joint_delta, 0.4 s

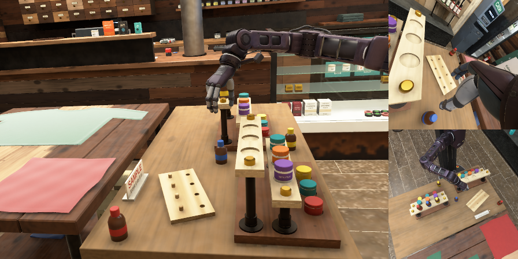R joints 105 76 -97 93 104 -61 -17, 502 -347 215, 0 1 -100, 85 53 1, 63, tips 12 1 105, 20 77 106, 5 77 105, -8 34 56, -18 33 50. Torso joints 625. Base. Camera 742 529 477, -16 -93 -34, -98 19 -7

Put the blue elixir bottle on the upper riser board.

R433541470494417600592499t500499500i500500500m500500499r500500499l500500500 B500500500
